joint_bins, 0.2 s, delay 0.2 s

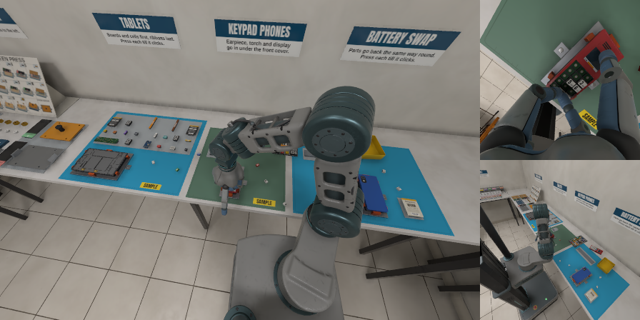R joints 22 -90 15 119 0 46 161, 340 246 52, 1 0 -100, -5 -100 0, 0, tips 0 -7 157, 99 0 156, 0 7 158, -100 0 155. Torso joints 580. Base. Camera 11 169 693, 59 6 -81, 11 -99 0

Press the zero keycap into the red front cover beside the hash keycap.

128 128 128 128 128 129 128 0 128 115 135 141 128 120 128 146 141 118 128 122 128 128 128 128
